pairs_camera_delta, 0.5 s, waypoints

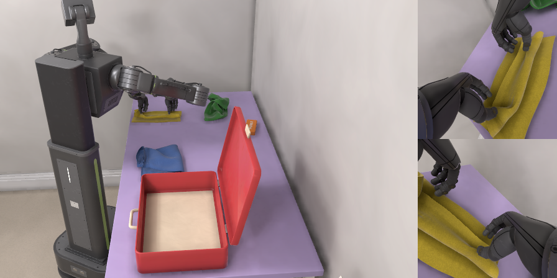R -215 -154 2353, 0 89 45, -2 -45 89, 24, tips 13 22 104, 18 57 105, 4 60 105, -10 57 102, -23 58 92. L -358 -154 2350, -3 89 45, -42 40 -81, 24, tips 13 -22 104, 17 -57 105, 3 -60 105, -11 -57 102, -23 -59 92. Base. Camera 1097, 0 -86 -51

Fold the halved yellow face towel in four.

R: position x=+0 y=+11 z=+6 rotation rx=+0.4 ry=+0.0 rz=+0.0 grip=+1 thumb thumb_x=-1 thumb_y=-2 thumb_z=+0 index index_x=+0 index_y=+1 index_z=+0 middle middle_x=+0 middle_y=-2 middle_z=+0 ring ring_x=+0 ring_y=+2 ring_z=+0 little little_x=+0 little_y=+2 little_z=+0 | L: position x=+0 y=+11 z=+6 rotation rx=+0.3 ry=-0.1 rz=-0.2 grip=+2 thumb thumb_x=+0 thumb_y=+2 thumb_z=+1 index index_x=+0 index_y=-2 index_z=+1 middle middle_x=+0 middle_y=+2 middle_z=+1 ring ring_x=+0 ring_y=-1 ring_z=+0 little little_x=+0 little_y=-1 little_z=+0 | base forward=+0 left=+0 turn_left=+0.0
